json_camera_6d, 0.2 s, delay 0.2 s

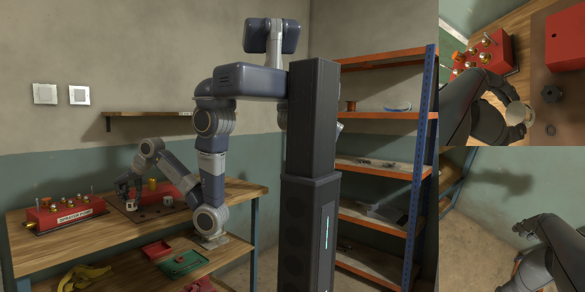R 531 94 1469, 0 99 13, -67 -10 74, 96, tips 15 -12 123, 21 106 124, 4 106 125, -13 107 122, -28 104 102. L -326 202 942, 0 99 13, 93 5 -37, 31, tips 15 -22 124, 24 -69 125, 7 -68 126, -10 -40 59, -21 -40 54. Base. Camera 398, 0 -99 -13
{"right": {"position": [0.531, 0.094, 1.469], "rotation": [-0.744, 0.085, -0.663, -0.669, -0.096, 0.737], "gripper": 0.096, "thumb": [0.015, -0.012, 0.123], "index": [0.021, 0.106, 0.124], "middle": [0.004, 0.106, 0.125], "ring": [-0.013, 0.107, 0.122], "little": [-0.028, 0.104, 0.102]}, "left": {"position": [-0.326, 0.202, 0.942], "rotation": [0.374, -0.121, 0.920, 0.928, 0.052, -0.370], "gripper": 0.031, "thumb": [0.015, -0.022, 0.124], "index": [0.024, -0.069, 0.125], "middle": [0.007, -0.068, 0.126], "ring": [-0.010, -0.040, 0.059], "little": [-0.021, -0.040, 0.054]}, "base": [0.000, 0.000, 0.000]}

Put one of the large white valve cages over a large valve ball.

{"right": {"position": [0.531, 0.094, 1.469], "rotation": [-0.744, 0.086, -0.663, -0.669, -0.097, 0.737], "gripper": 0.096, "thumb": [0.015, -0.012, 0.123], "index": [0.021, 0.106, 0.124], "middle": [0.004, 0.106, 0.125], "ring": [-0.013, 0.107, 0.122], "little": [-0.028, 0.104, 0.102]}, "left": {"position": [-0.384, 0.186, 0.928], "rotation": [0.080, -0.130, 0.988, 0.997, 0.011, -0.080], "gripper": 0.016, "thumb": [0.015, -0.031, 0.122], "index": [0.024, -0.066, 0.125], "middle": [0.006, -0.062, 0.124], "ring": [-0.010, -0.042, 0.056], "little": [-0.021, -0.041, 0.052]}, "base": [0.000, 0.000, 0.000]}
